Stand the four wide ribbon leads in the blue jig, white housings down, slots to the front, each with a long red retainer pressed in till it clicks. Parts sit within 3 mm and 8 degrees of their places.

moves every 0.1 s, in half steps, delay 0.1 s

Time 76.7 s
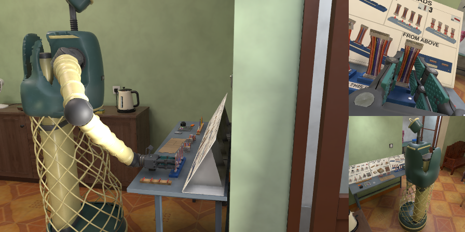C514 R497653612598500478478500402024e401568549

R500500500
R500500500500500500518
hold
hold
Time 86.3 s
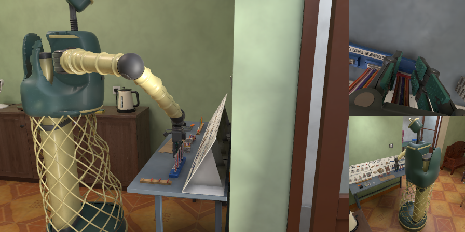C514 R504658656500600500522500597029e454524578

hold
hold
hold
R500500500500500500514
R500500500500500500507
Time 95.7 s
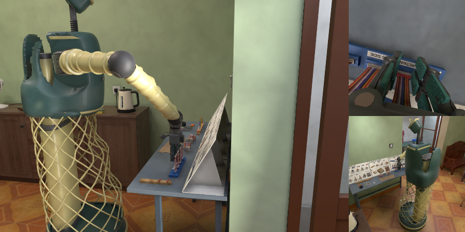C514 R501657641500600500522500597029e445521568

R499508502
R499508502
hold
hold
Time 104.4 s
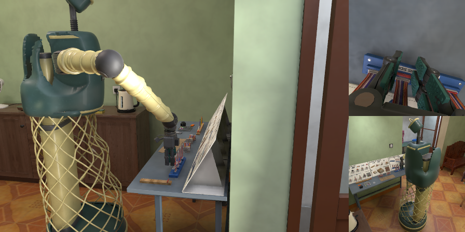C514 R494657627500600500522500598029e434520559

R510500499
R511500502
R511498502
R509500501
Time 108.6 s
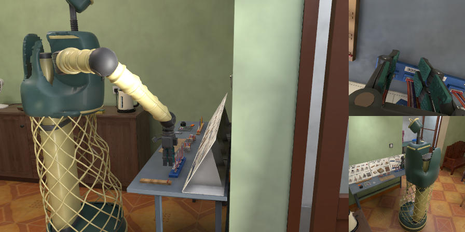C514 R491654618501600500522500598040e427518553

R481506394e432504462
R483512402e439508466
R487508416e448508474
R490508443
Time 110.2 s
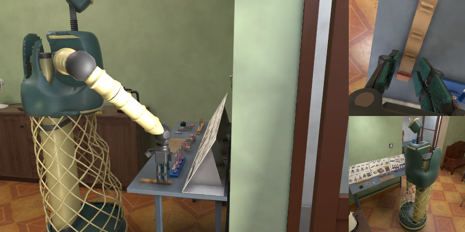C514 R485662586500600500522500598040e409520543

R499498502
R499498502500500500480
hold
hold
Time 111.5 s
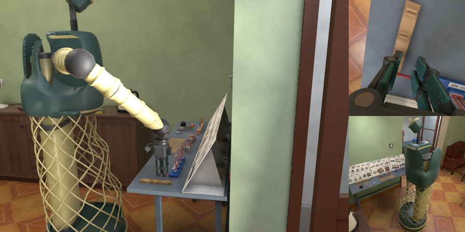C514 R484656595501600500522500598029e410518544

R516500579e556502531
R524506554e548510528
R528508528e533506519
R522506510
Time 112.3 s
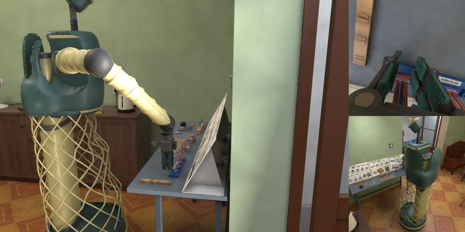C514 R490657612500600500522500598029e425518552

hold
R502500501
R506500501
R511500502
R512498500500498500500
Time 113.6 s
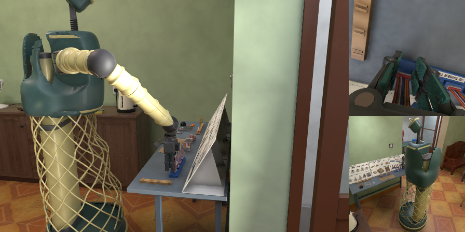C514 R494658612500600500522500598029e427519554

R500502500
hold
hold
R500500500500500500514
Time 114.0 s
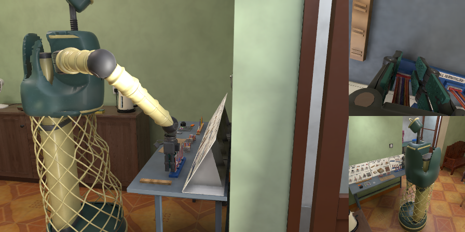C514 R494659612500600500522500598029e427519554

R500500500500500500507
hold
hold
hold
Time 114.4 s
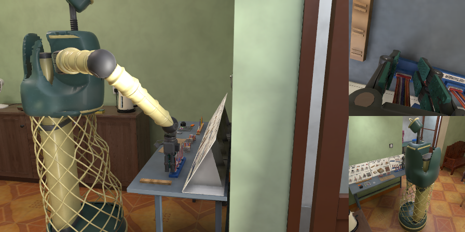C514 R494659611500600500522500598036e427519554

hold
R499496502
R499490502
R499488502
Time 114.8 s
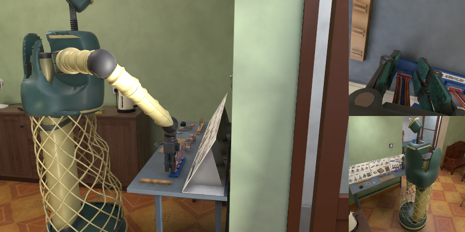C514 R494659612500600500522500598036e427519554

hold
R499498502
R499500502500500500486
hold
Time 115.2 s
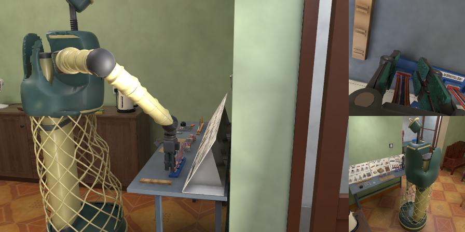C514 R494657612500600500522500598036e427518553

hold
hold
hold
R500502500
R502504501
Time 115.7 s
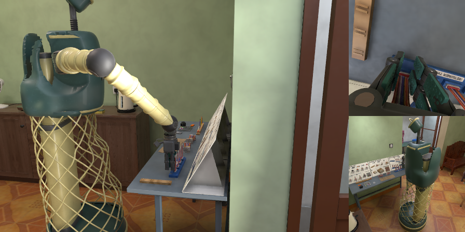C514 R494657612500600500522500598022e427518553

R502506501
R502506501
hold
hold
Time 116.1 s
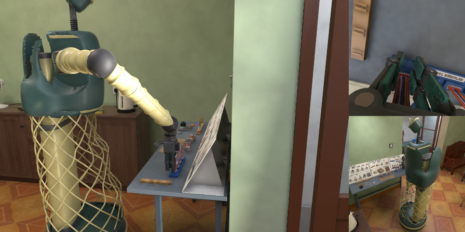C514 R494658612500600500522500598022e427519554

R500500500
R497494501
R492490502
R483484506499500502538
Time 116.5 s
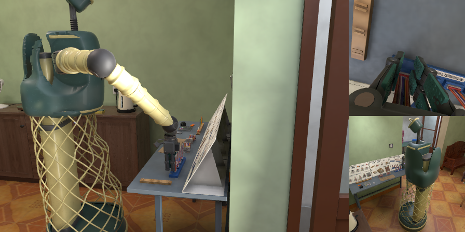C514 R494658612500600500522500598022e427518553

R464474509
R449460512500500500500e459486476
R435446515e441482466
R427436517e433478463
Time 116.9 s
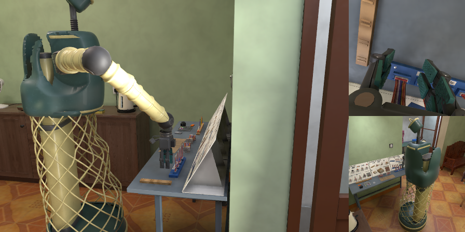C514 R487652613500600500522500598060e421516550

R432438518e438480468
R440450516
R459462511
R475478506
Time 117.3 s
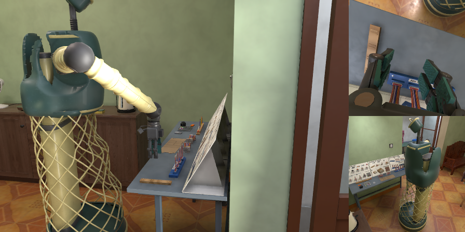C514 R472639617501600500522500598060e407512543

R488490505
hold
hold
hold
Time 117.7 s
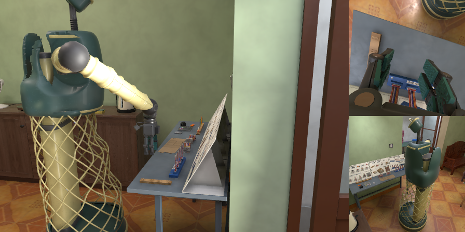C514 R469636618500600500522500598060e404511541

hold
hold
hold
hold
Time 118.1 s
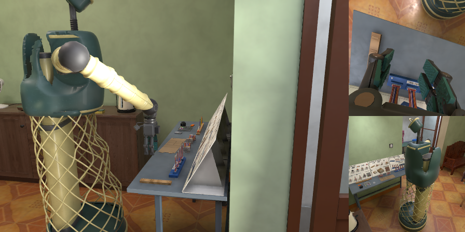C514 R469636617500600500522500598060e404511542

hold
hold
hold
hold
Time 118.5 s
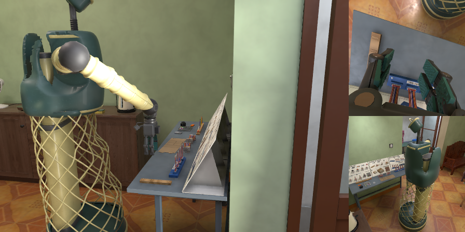C514 R469636617500600500522500598060e404511542

done
